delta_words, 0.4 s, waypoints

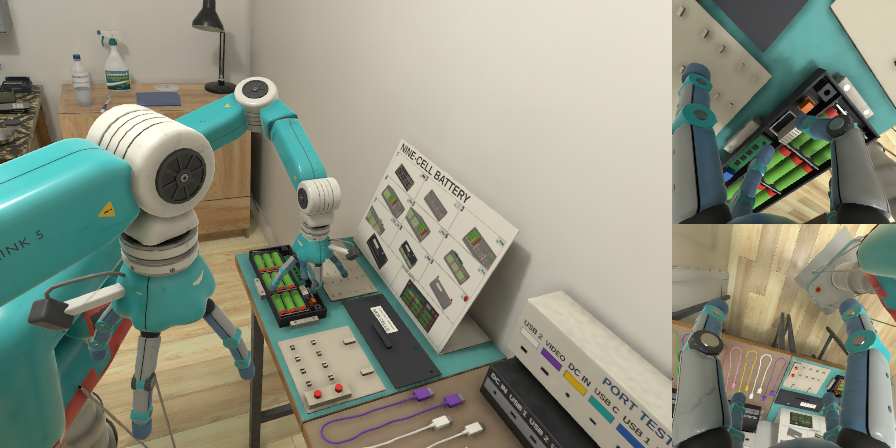R -119 370 314, 0 100 0, 6 0 100, 126, tips 0 -73 123, 72 0 123, 0 72 123, -72 0 123. L 13 652 794, -1 100 -2, 40 -1 -92, 32, tips 0 23 123, 86 0 117, 0 -23 123, -83 0 118. Base. Camera 699, 6 53 85, 99 -11 0

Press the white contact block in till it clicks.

L left 1 up 2 tipaway 1 open 2t500500500i511500493m500499500r488500491 B500500500
